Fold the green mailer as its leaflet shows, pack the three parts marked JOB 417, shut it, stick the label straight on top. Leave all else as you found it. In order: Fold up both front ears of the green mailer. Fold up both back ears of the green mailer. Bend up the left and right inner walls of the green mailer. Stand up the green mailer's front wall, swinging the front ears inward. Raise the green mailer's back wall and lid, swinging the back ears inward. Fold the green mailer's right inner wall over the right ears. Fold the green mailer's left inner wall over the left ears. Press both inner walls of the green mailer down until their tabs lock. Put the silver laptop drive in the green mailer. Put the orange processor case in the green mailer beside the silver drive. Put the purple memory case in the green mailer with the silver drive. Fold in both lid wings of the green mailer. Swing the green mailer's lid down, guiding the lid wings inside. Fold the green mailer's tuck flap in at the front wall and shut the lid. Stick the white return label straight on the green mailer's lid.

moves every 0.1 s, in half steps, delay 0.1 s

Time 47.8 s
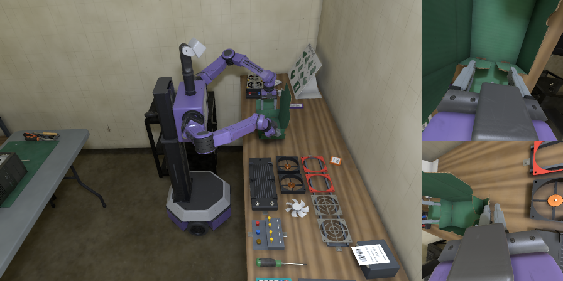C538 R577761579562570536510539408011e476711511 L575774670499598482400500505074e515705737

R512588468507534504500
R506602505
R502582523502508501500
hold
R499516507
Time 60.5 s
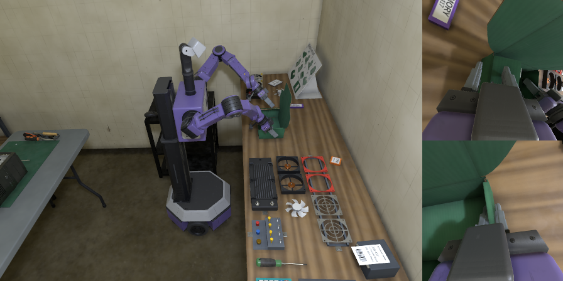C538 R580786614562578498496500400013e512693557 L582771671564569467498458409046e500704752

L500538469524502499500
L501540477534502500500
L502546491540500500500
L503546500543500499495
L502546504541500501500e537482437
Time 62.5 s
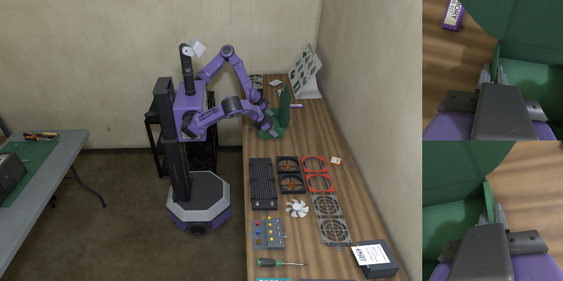C538 R580786614562578498497500400013e512693557 L582784671564577504497508400015e513695730

L501536498494500500500
L501540496489498501500
L501540496490498502500
R504506498
hold
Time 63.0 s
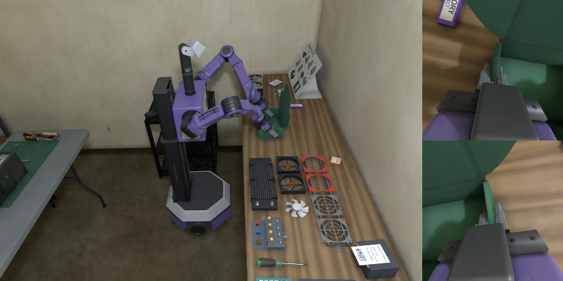C538 R580786614562578498496500400013e512693557 L582785670563578499497501400014e514697732

hold
hold
hold
hold
hold
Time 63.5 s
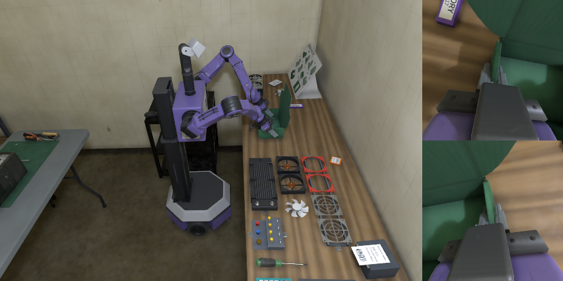C538 R580786614562578498496500400013e512693557 L582786670563578499497501400013e514697731

L504528498501500496500
R506506500 L503528500
hold
hold
hold
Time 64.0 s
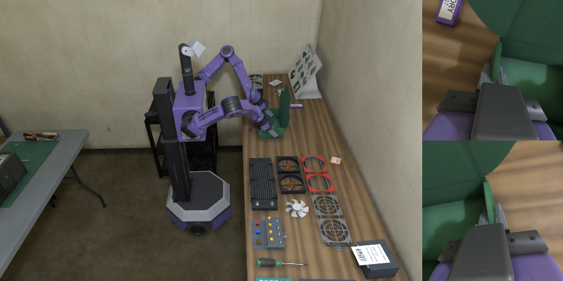C538 R580786614562578498496500400013e512693557 L582786670563578499497501400013e514697731

hold
R506496500500498494517 L504508498498500496517
R508488499 L504490498
R508486499 L504486498
hold
R503494500
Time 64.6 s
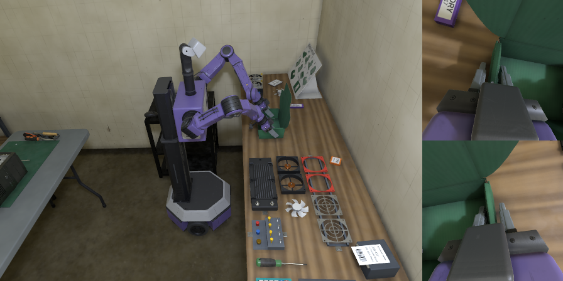C538 R581785614563577498497500400030e511692557 L582785670563578498497500400031e513696732

L500496500500500497500
hold
hold
hold
hold
hold
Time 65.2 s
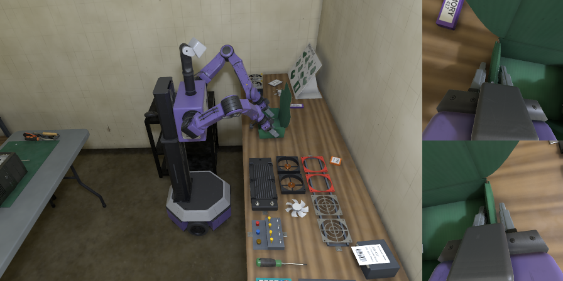C538 R581784614564577498497500400030e511692557 L582784670564577498497500400031e513696732

hold
L499500502
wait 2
R500498497492500501480 L499498504508500499479
R500498494483500501500 L499498504517500499500
R500498494482500500500 L499498504518500500500e508490475
hold
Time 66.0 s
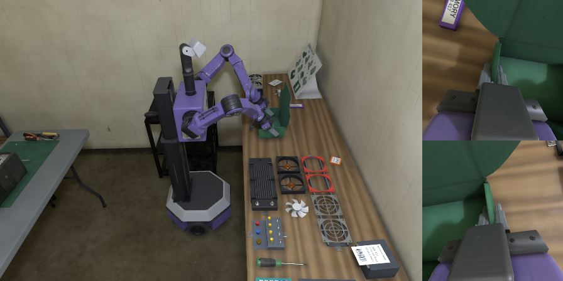C538 R581784613564577494498494400015e511691560 L582784671564577502497506400014e513695730

R500506497492500501500e506504508 L499504504508498499500
R500512494493500499495 L500512506
R500520494497500500504 L502520504
R500524497500500500500 L502524501500500500500
R500526500507502498500 L500526500493500499500
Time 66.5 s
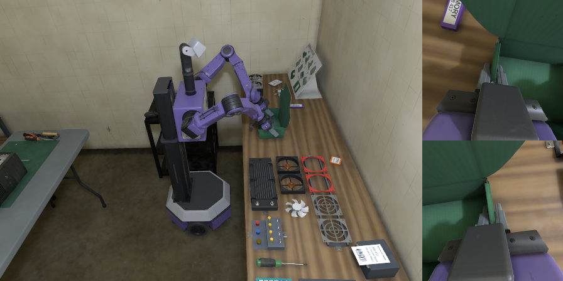C538 R581785613563577494498493400015e512692559 L582785671563577503497507400015e514696730

R499528502510502498510 L498528499488498498510
R499530502510502498500 L498530499490498499500
R502532501507500498500 L501530498494500498500
R503528500
L502526501500500494500
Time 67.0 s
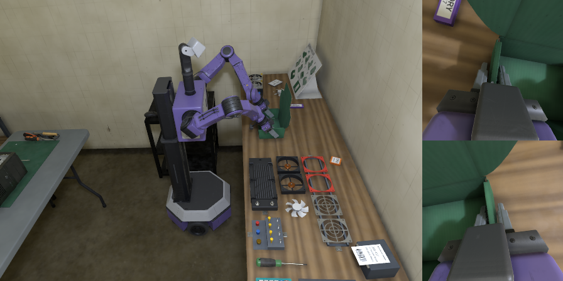C538 R581786614562578499498501400025e512694557 L582786670562578498497500400025e514697732

R503526497498500496492 L503526503500500494492
hold
hold
hold
hold
